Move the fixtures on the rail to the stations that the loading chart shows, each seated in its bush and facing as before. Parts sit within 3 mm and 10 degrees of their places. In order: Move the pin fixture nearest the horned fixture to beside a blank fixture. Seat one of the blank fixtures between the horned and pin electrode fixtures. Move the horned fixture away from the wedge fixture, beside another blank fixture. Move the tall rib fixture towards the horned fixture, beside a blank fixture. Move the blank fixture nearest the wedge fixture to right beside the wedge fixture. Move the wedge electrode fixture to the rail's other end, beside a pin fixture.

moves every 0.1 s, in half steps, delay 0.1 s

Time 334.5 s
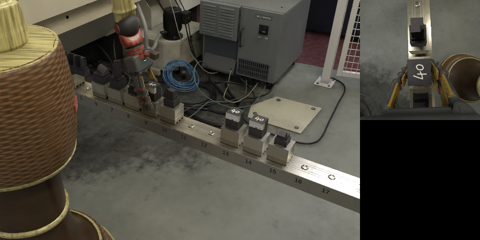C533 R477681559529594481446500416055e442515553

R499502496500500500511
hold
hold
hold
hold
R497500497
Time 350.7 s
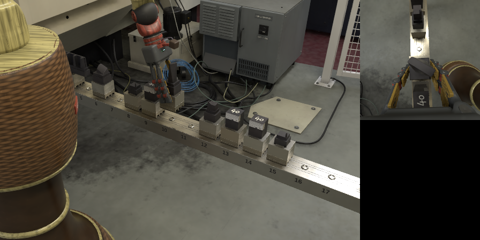C533 R494669549529594480446499416055e452502542

R496526499
R499508502
R496498499
hold
hold
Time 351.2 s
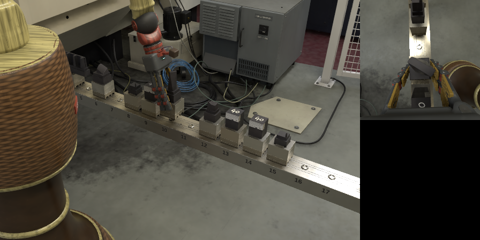C533 R493674549530594481446500416055e453509543

R498500499
R498506499
R497510497
R498508499
R498508499
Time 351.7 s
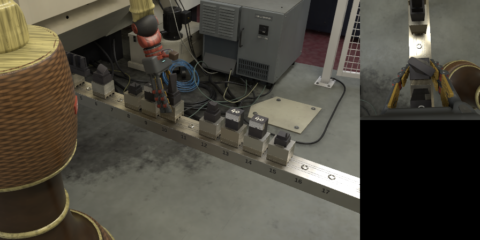C533 R493678549529594481446500416055e454512543

R498506499
R497504497
R498502499
hold
hold
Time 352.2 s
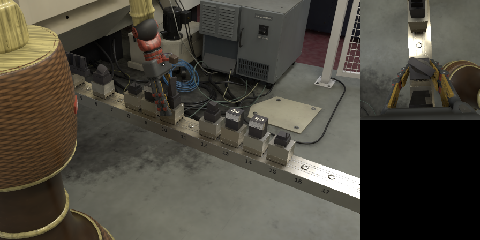C533 R493680549530594481446500416055e454514544

R499502496500500500511
R499500496
hold
hold
hold
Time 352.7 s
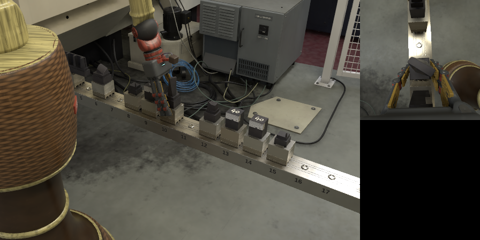C533 R493680549530594481446500416059e454515544

R498498499
hold
hold
hold
R499474496502500499521
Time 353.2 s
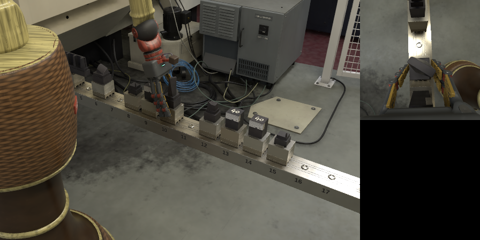C533 R493681549530594481446500416067e454515544

R498446499
R494414502
R487402506501500502500
R473412514501500504500
R459438523
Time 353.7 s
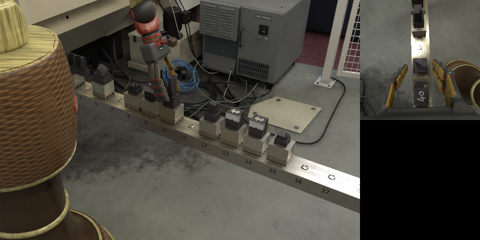C533 R492663550530594482446501416077e450501541

R443472532501502504500
R437500540
R445516531
R462518520
R479510508
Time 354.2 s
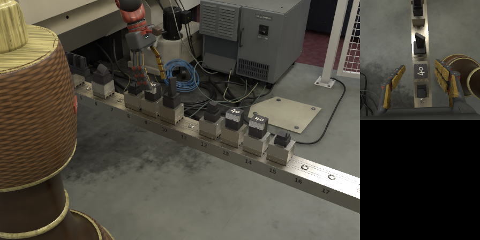C533 R478661559528594482445500416088e441495548

hold
hold
hold
R499514498501498502488
R499534498
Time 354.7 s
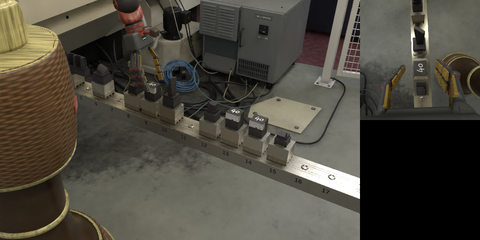C533 R477662560527595483446500416088e441496549

R499554496
R499560496
R499556496
R497548497502500499483
R498534499
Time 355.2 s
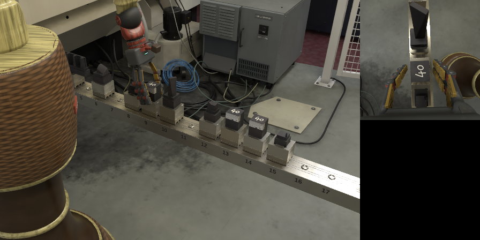C533 R477676559526595482446499416073e444508551

R498524499
hold
R498502499
hold
R497498497500500500477
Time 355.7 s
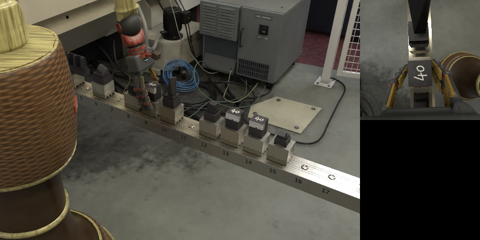C533 R477681560527595483446500416067e444514552

hold
hold
hold
hold
hold
hold
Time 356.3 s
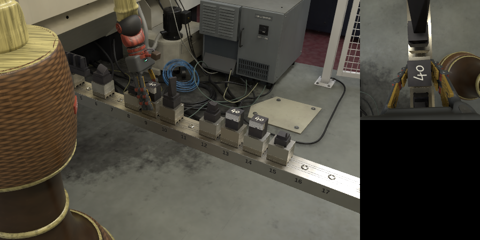C533 R477681560526595483446500416056e444514552

hold
hold
hold
R499482498
R499466498
R499438498
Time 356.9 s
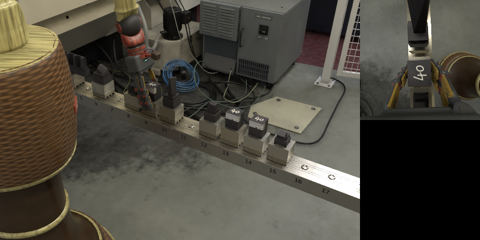C533 R477680559526595483446500416055e444512552

R500416500
R499392502
R493382504
R475390516
R454412528
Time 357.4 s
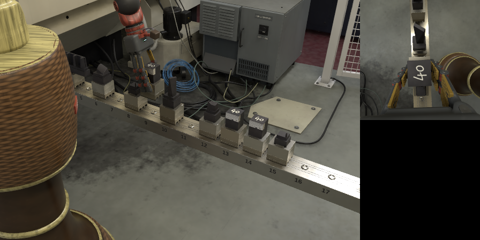C533 R476657560526595483446500416055e438489547

R430442546
R413468557
R403488560
R403498560
R413520553
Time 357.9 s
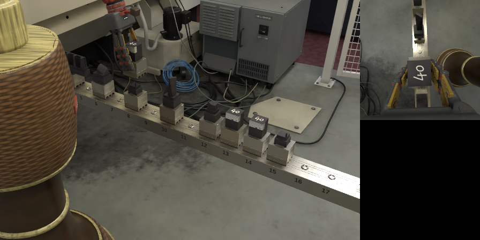C533 R456648573527595482446500416055e421484555

R431546541
R455572526
R477582513
R490576503
R496560499
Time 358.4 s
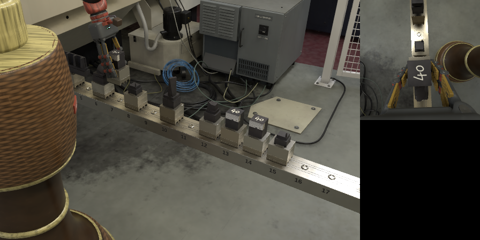C533 R444665581526595482446499416055e417501567

R496542499
R495528497
R498510499
hold
hold
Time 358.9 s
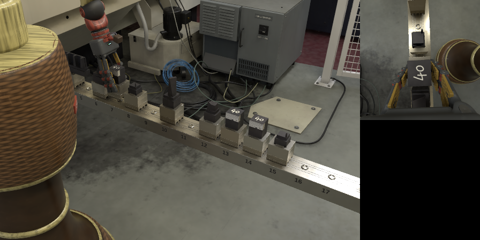C533 R443675581526595483446500416055e418508569

hold
R498500499
R497508497
R499512496
R499510496
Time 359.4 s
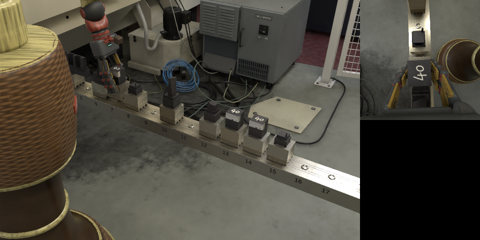C533 R443677581526595483446500416055e418511570

R498506499
R498504499
R498502499
R497502497
R497500497
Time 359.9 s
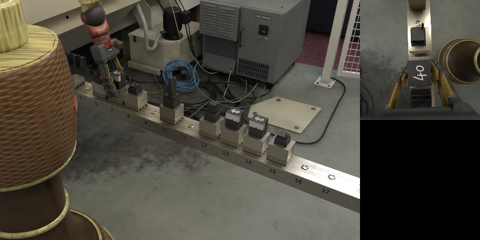C533 R444681581527595483446500416055e418513570

hold
hold
R499502496500500500511
hold
hold
hold
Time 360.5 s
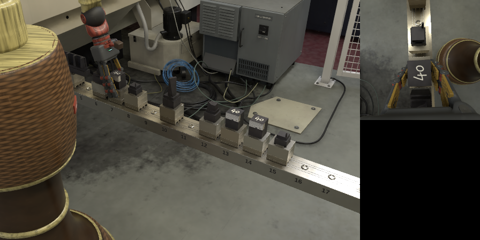C533 R444681581526595483446500416055e418514571

hold
hold
hold
hold
hold
R499478498500500500521
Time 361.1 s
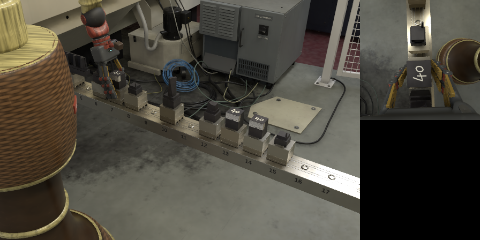C533 R444682581526595483446500416067e418514571

R499456498
R498432501499500498500
R494418500
R485412506499500496500
R476420511497500497500
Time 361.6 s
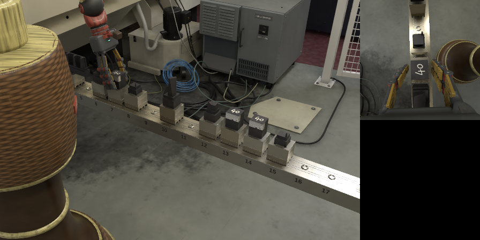C533 R443667581527595483446500416075e415499566

R461446522497500497500
R451472531
R445496533497500497500
R446508535
R457516523
